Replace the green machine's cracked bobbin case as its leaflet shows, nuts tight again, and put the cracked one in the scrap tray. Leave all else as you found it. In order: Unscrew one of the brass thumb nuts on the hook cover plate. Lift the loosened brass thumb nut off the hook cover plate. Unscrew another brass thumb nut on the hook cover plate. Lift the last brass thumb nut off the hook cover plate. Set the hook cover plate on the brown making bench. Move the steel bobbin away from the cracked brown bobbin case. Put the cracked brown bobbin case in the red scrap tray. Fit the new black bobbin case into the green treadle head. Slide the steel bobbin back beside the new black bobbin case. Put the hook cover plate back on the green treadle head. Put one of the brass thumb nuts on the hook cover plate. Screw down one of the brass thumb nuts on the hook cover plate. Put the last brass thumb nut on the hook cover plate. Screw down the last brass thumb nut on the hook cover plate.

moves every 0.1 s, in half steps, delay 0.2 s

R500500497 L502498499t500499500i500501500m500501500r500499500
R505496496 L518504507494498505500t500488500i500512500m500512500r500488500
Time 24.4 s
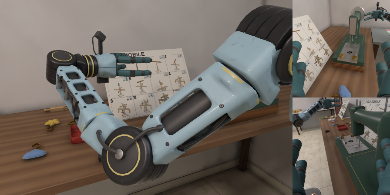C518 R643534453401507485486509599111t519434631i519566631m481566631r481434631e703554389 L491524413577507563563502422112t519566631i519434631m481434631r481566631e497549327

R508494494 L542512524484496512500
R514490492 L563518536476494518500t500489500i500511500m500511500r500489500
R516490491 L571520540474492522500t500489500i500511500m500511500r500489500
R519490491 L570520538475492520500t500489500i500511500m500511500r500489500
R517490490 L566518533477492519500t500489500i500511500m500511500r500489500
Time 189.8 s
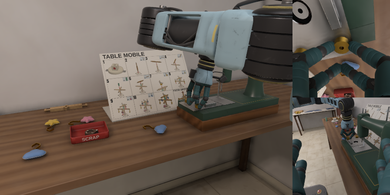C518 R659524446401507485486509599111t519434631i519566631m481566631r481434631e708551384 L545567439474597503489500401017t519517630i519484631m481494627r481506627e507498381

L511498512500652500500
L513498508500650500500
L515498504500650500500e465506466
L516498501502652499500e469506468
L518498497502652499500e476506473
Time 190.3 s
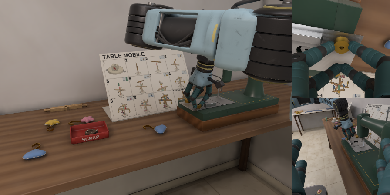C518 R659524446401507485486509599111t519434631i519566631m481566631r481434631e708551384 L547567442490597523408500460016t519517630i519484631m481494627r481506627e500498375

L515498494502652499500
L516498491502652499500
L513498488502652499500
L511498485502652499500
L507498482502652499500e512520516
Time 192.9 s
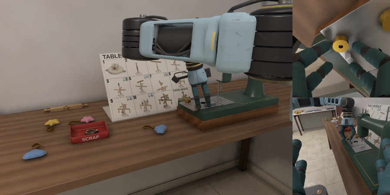C518 R659524446401507485486509599111t519434631i519566631m481566631r481434631e708551384 L553566438526597499505500600030t519523631i519477631m481478631r481521631e498504374

L494502512500370500500t500495500i500505500m500505500r500495500
L491506511499366498500r500495500
L491504509502388499500t500495500i500505500
L495502504502428499500t500495500i500505500m500505500r500495500
L495504504502464499500t500496499i500505499m500509498r500496499
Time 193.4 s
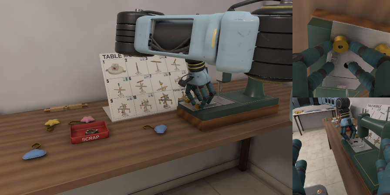C518 R659524446401507485486509599111t519434631i519566631m481566631r481434631e708551384 L552566441518597518428500570021t519519631i519481631m481478632r481518631e496501371

Lt500493497i500509496m500510497r500492497
Lt500491497i500514495m500510497r500490496
Li500515494m500510496r500490496
L499500496t500491497i500516494m500509497r500492497
Lt500490497i500517494m500507497r500494498
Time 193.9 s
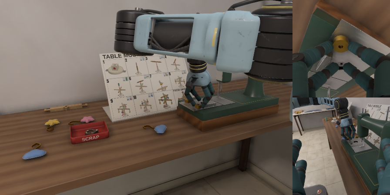C518 R659524446401507485486509599111t519434631i519566631m481566631r481434631e708551384 L551566442515597521418500558018t519517631i519482631m481491628r481508628e496501371

L499500496500508500500t500489496i500518493m500506497r500495498e500496500
L502500493500542500500t500488496i500519493m500507497r500493497e501502502
L505500489500580500500i500520492m500508496r500492496
L508500487500612500500t500487495i500522491m500509496r500491496
Re501500502 L507500485500626500500t500486495i500522491m500510495r500491495e512516516
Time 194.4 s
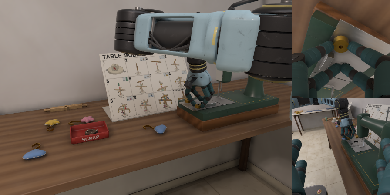C518 R659524446401507485486509599111t519434631i519566631m481566631r481434631e708551384 L552566441518597518430500571017t519516631i519483631m481494628r481506627e496501371

L505500484500632500500t500487495i500520492m500509496r500492496e518514521
L503500483502628499500t499488496m500508496e520514525
L502500486500596497500t499489496i500520492r500493497e517510520
Li500518492m500507496r500494497
Lt499491497i500517493m500506497r500495498
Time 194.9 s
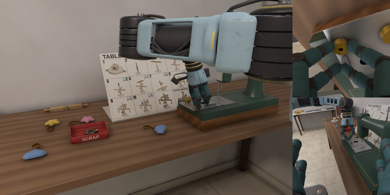C518 R658524446401507485486509599111t519434631i519566631m481566631r481434631e708551384 L552567438525597498506500600015t520515630i519483631m481494628r481505627e498504374

Li500516494m500505498r500496498
Lt498492497
hold
L505498496t500495499i500508497m500502499r500498499
Lt501499500i500499500m500500499r500499500
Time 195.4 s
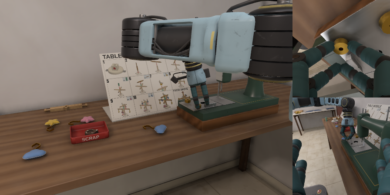C518 R659524446401507485486509599111t519434631i519566631m481566631r481434631e708551384 L552567438526597496516500599017t519516631i519483631m481493628r481506627e499504375

L503496498t501502500i500498500m500498500r500502500
Lt500504500i500496500m500496500r500504500
Lt500507499i500494499m500490501r500511501
Lt499506500i500494500m500489503r500512503
Lt499503500i500497500m500489503r500512503
hold
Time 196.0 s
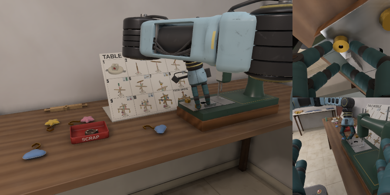C518 R659524446401507485486509599111t519434631i519566631m481566631r481434631e708551384 L553566438526597496516500599027t520522631i519478631m481487628r481512628e499504375

L500496497i500501500m500495501r500505501
L500478497
L500458497504500502500t500506500i500495500m500492500r500508500
L501446494512494503500t500518500i500483500m500481500r500519500
L506442491525488507500t500519500i500481500m500480500r500520500
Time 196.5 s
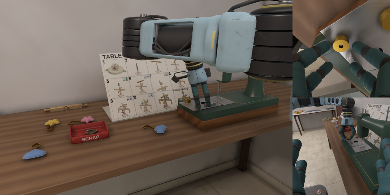C518 R659524446401507485486509599111t519434631i519566631m481566631r481434631e708551384 L553564438525597496516500599032t519524631i519476631m481477631r481523631e499503375

L508446487533480508500
L511448485541476509500r500508500
L514450485544472510500e471468457
L514452485546470509500e475468459
L514452485546470506500e481470464
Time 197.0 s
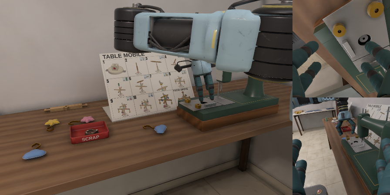C518 R659524446401507485486509599111t519434631i519566631m481566631r481434631e708551384 L554554437520597517506481598068t519543631i519458631m481458631r481542631e494497367

L514452485545470504500
L512452486544468500500
L511454487542470499500
L509464491530478498500
hold
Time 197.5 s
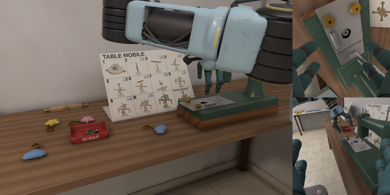C518 R659524446401507485486509599111t519434631i519566631m481566631r481434631e708551384 L556544435508586550486452587069t519543631i519457631m481457631r481543631e490492361

hold
hold
hold
hold
hold
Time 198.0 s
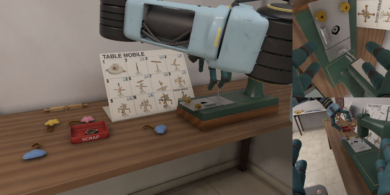C518 R659524446401507485486509599111t519434631i519566631m481566631r481434631e708551384 L557541435505581559480443580069t519543631i519457631m481457631r481543631e490492361

hold
hold
hold
hold
hold
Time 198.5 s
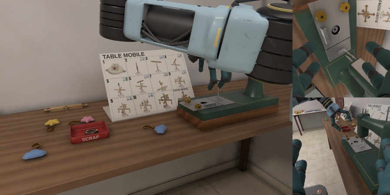C518 R659524446401507485486509599111t519434631i519566631m481566631r481434631e708551384 L557541435505581559480443580069t519543631i519457631m481457631r481543631e490492361

hold
hold
hold
hold
hold
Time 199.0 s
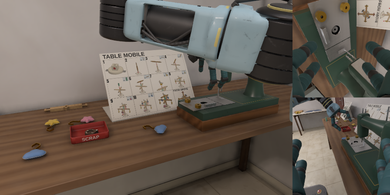C518 R659524446401507485486509599111t519434631i519566631m481566631r481434631e708551384 L557541435505581559480443580069t519543631i519457631m481457631r481543631e490492361

done
